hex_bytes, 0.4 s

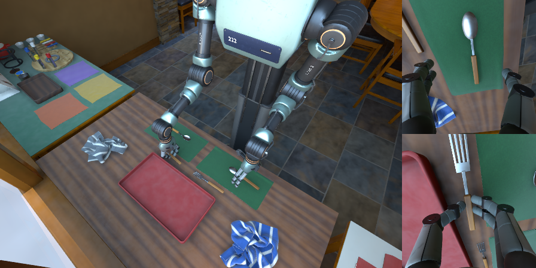R -162 913 579, 5 100 5, 74 -7 67, 10, tips 0 -14 146, 12 12 146, -12 14 147. L 216 873 438, 0 100 0, 81 0 59, 126, tips 0 72 145, 12 -72 146, -12 -71 147. Base. Camera 1724, 0 78 62, 100 0 0

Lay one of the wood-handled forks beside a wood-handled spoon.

81581F7438047EF8E3FFF800800800800800800800800800800800800800800800000800800800800800800800800800800800800
